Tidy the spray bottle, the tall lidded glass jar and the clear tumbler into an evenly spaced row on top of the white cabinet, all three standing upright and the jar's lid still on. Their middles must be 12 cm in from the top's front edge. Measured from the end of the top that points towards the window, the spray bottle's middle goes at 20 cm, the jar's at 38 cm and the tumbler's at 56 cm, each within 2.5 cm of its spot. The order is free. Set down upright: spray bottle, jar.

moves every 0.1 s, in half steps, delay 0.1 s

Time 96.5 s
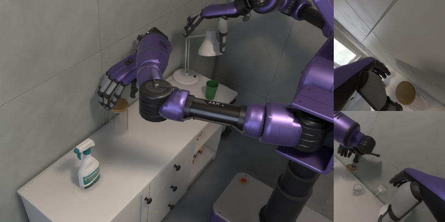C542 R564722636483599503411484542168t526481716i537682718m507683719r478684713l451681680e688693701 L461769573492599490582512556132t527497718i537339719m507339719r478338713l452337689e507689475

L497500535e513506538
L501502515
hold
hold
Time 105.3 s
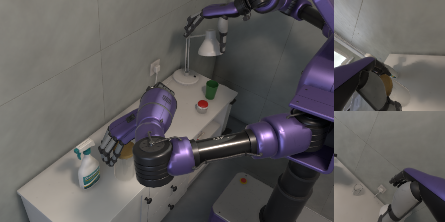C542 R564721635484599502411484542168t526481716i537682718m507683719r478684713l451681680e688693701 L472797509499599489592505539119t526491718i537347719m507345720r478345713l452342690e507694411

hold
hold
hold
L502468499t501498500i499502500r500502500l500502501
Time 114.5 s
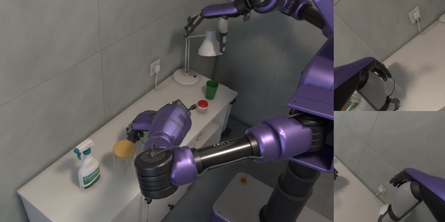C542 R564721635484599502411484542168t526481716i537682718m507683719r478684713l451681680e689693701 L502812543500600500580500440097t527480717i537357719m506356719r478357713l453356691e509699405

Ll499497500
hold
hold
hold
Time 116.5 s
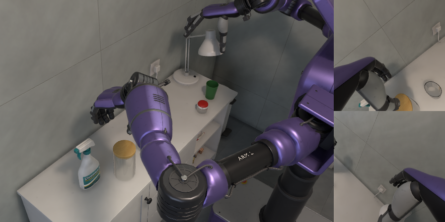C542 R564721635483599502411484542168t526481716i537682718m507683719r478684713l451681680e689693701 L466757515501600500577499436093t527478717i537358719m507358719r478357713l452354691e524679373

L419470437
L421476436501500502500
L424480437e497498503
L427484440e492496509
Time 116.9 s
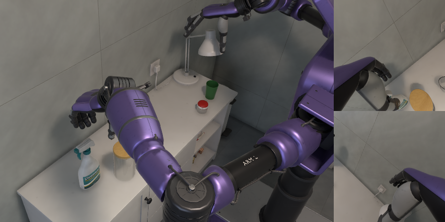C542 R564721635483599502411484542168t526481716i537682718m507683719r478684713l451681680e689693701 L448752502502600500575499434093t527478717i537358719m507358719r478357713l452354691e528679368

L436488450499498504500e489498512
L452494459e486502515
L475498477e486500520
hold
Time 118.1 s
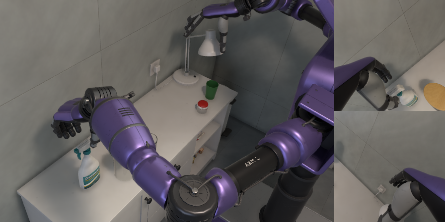C542 R564721635483599502411484542168t526481716i537682718m507683719r478684713l451681680e689693701 L435756492500600500575500434074t527468718i537368720m507369719r478368713l452364691e530679365

L504542499t500491500i500512500m500512500r500513500l500511500
L504530499t499491500i500511500m500506500r500506500l500510500
L502516499t499491500i500506500m500505500r500505500l500505500
Lt500498499i500502499l500503500
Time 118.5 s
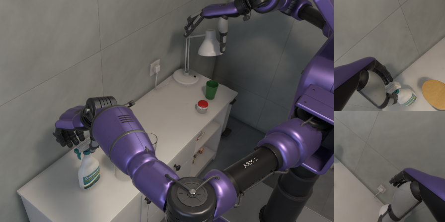C542 R564721635483599502411484542168t526481716i537682718m507683719r478684713l451681680e689693701 L435765492500600500575500434049t526457718i537383720m507381719r478380713l452378691e530682365

Lt501489497i500507498m500506498
Lt500499500i500501500m500501500
L501498497t501492499i500504499m500502499r500506500l500506500
Lt499501502i500501501m500503501
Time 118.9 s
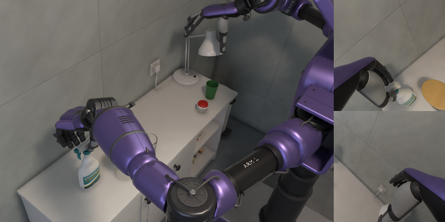C542 R564721635484599502411484542168t526481716i537682718m507683719r478684713l451681680e689693701 L435765492499600500575500434038t527450716i537387719m507385719r478383713l452380691e530682365

Lt500500501m500504500r500506500l500506500
Lt499500501i500501501m500504500r500506500l500506500
Lt500496500i500504500m500505500r500506500l500506500
Lt500496500i500505500r500506500l500506500
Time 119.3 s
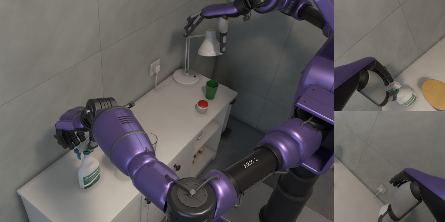C542 R564721635484599502411484542168t526481716i537682718m507683719r478684713l451681680e689693701 L435765491500600500575500434033t526448717i537389719m507390719r478392713l452389691e530682365

Lt500496500i500505500m500504500r500506500l500506500
Lt500501500i500505500m500505500r500506500l500506500
Li500505500r500506500l500506500
Li500505500m500505500r500506500l500506500
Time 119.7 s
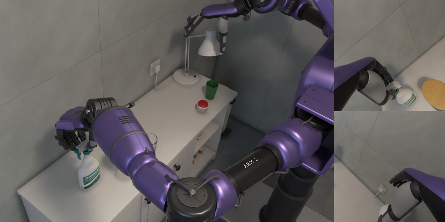C542 R564721635484599502411484542168t526481716i537682718m507683719r478684713l451681680e689693701 L435765491500600500575500434024t526446718i537396719m507396719r478400713l452397691e530682365

Li500501500m500505500r500506500l500506500
Li500499500m500505500r500502499l500505500
Lm500505500
Lt500495499i500502499m500500499l500498500
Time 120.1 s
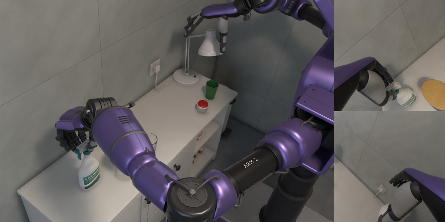C542 R564721635484599502411484542168t526481716i537682718m507683719r478684713l451681680e689693701 L435765492499600500575500434022t527448718i537397720m507401719r478405713l451404691e530682365

Lt501482496i499509497m500503498r501502499
Lt502471492i499515496m500506497r501503499
L502496499t503467489i499518494m501509496r501504499
L502486499
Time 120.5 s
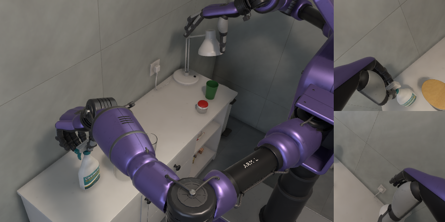C542 R564721635484599502411484542168t526481716i537682718m507683719r478684713l451681680e689693701 L435765491500600500575500434018t527444717i537399720m507401719r478405712l451401691e530682365

L502476499t503467489i499519493m501511496l500501500
L502460499t502467489r500504498
L502452499
L502460499
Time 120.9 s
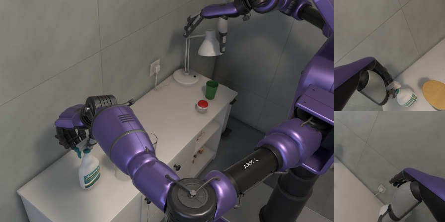C542 R564721635484599502411484542168t526481716i537682718m507683719r478684713l451681680e689693701 L435761491499600500575501434017t527444717i537399720m508402720r478405712l451402691e530681365

L502480499
hold
hold
L513492481
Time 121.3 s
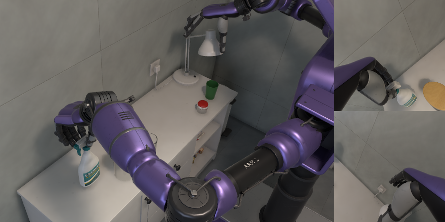C542 R564721635484599502411484542168t526481716i537682718m507683719r478684713l451681680e689693701 L435759491500600500575500434017t527444717i537399720m508402720r478406712l451402691e530681365

L525490462
L533492442500500500500
L536492433
L537496435
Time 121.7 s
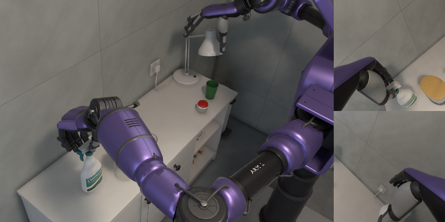C542 R564721635484599502411484542168t526481716i537682718m507683719r478684713l451681680e689693701 L440758483498600500575501434017t527444717i537399720m508402720r478406712l451402691e536682358

L534502440
L525516456498500494500
L516526473
L507526489
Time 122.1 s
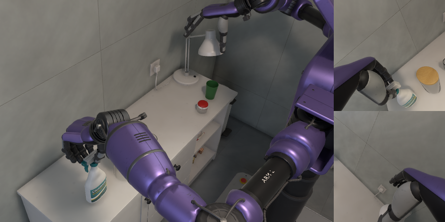C542 R564721635484599502411484542168t526481716i537682718m507683719r478684713l451681680e689693701 L446761472499600500575501434017t527444717i537399720m508402720r478406712l451402691e546683349

L503518497
L504504499
hold
hold
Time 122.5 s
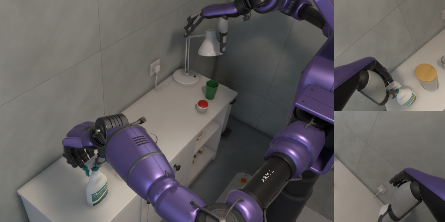C542 R564721635484599502411484542168t526481716i537682718m507683719r478684713l451681680e689693701 L446765471500600500575500434017t527444717i537399720m508402720r478406712l451402691e546683349

hold
L502500499t500483496i499510497m500505498r500501500
Lt500499500i500501500m500501500r500501500
Lt500501500i500498500m500498500r500498500l500498500
Lt500502500i500497500m500497500r500497500l500497500
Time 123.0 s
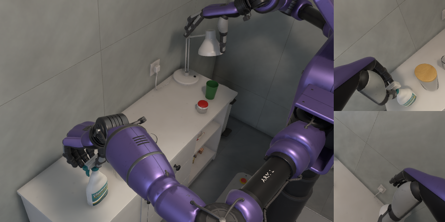C542 R564721635484599502411484542168t526481716i537682718m507683719r478684713l451681680e689693701 L446765471500600500575500434020t527446718i537398720m507402720r478406712l451402691e546683349

Lt500502500i500496500m500496500r500495500l500495500
L503500497t500506500i500492500m500489500r500488500l500489500
Lt499511500i500488500m500485500r501488499l499482500
Lt499507500i500491500r500486500l500484500
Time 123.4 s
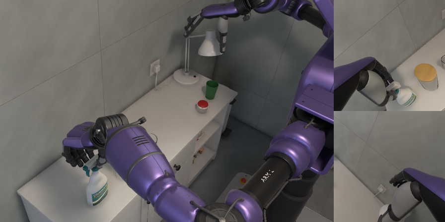C542 R564721635484599502411484542168t526481716i537682718m507683719r478684713l451681680e689693701 L447766471500600500575500434033t527451718i537391720m507392720r478396712l451392691e546683349

L502498499t499500500r500490501
Lt500496500
L502482499
L501452497r500499500
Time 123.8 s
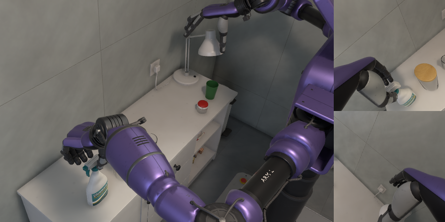C542 R564721635484599502411484542168t526481716i537682718m507683719r478684713l451681680e689693701 L447766471500600500575499434043t526454718i537384720m507384720r478384713l452380691e546683349

L502420499
L502400499
L502394499
L502398499
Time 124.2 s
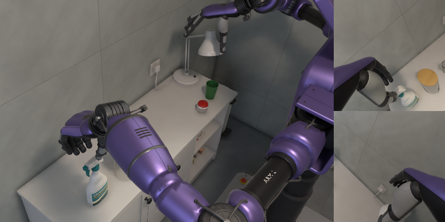C542 R564721635484599502411484542168t526481716i537682718m507683719r478684713l451681680e689693701 L446748471499600500576501435043t527453718i537384720m507384720r478383713l452380691e546682348

L502424499
L500462500
hold
hold
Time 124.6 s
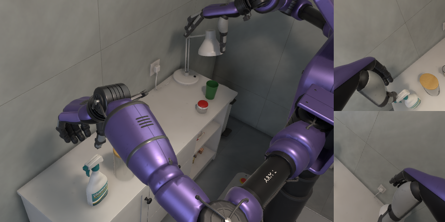C542 R564721635484599502411484542168t526481716i537682718m507683719r478684713l451681680e689693701 L446735471500600500576500434043t527453718i537384720m507384720r478383713l452380691e545681349

hold
hold
hold
L504498499
hold
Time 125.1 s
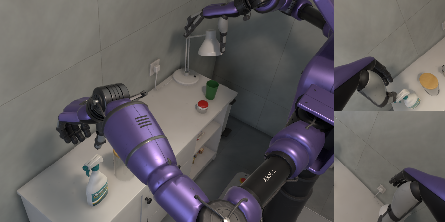C542 R564721635484599502411484542168t526481716i537682718m507683719r478684713l451681680e689693701 L446736471500600500575500434043t527453718i537384720m507384720r478383713l452380691e544681350

hold
hold
L501498497
hold
hold
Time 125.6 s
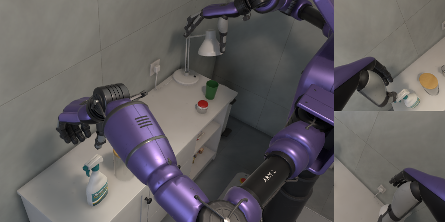C542 R564721635484599502411484542168t526481716i537682718m507683719r478684713l451681680e689693701 L447736471500600500575500434043t527453718i537384720m507384720r478383713l452380691e545681350

hold
hold
hold
hold
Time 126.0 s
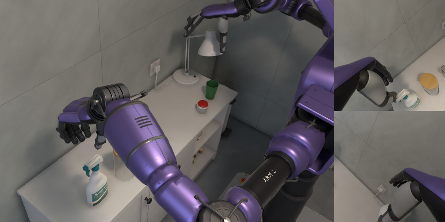C542 R564721635484599502411484542168t526481716i537682718m507683719r478684713l451681680e689693701 L447736471500600500575500434043t527453718i537384720m507384720r478383713l452380691e545681350

hold
hold
hold
hold
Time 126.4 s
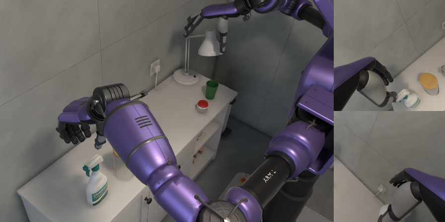C542 R564721635484599502411484542168t526481716i537682718m507683719r478684713l451681680e689693701 L447736471500600500575500434043t527453718i537384720m507384720r478383713l452380691e545681350

done
